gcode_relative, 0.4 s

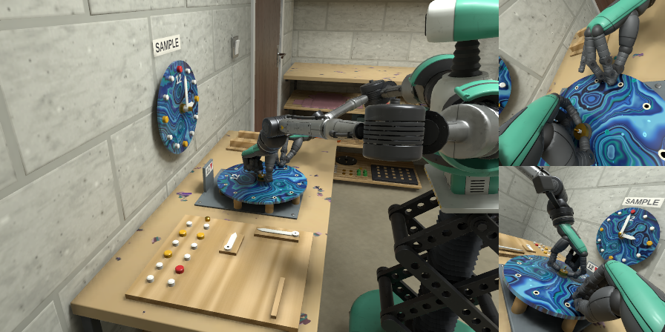R 512 14 58, 24 60 -76, 63 51 59, 0, tips 15 42 124, 22 49 125, 4 49 125, -13 50 122, -29 90 109. L 551 117 45, 0 1 -100, -65 76 1, 11, tips 18 -29 107, 17 -65 108, 6 -45 63, -10 -43 56, -22 -42 51. Base. Camera 349 1050 528, 23 -88 -42, -97 -25 0

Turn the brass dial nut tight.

T2 G91 G1 X1.2 Y-0.6 Z-0.2 A-0.4 B0.2 C-39.8 S0.0
